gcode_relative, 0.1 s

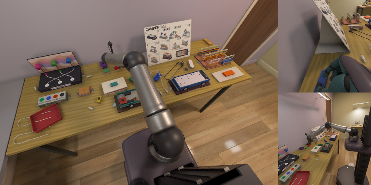R 812 -5 62, 69 -14 -71, -19 -98 0, 14, tips 15 27 125, 15 67 126, 6 44 74, -10 40 66, -21 39 59. Base. Camera 11 132 733, 52 -18 -83, -32 -95 0

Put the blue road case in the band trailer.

G91 G1 X3.3 Y-1.1 Z-4.9 A0.0 B0.0 C0.0 S13.6
